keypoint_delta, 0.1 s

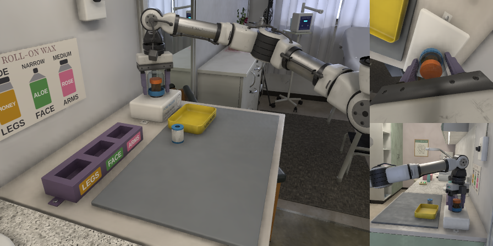R -98 303 891, 0 100 0, -95 0 -30, 66. Base. Camera 385, 0 43 90, 100 0 0

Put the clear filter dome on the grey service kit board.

R500500500463499485537499517 B500500500
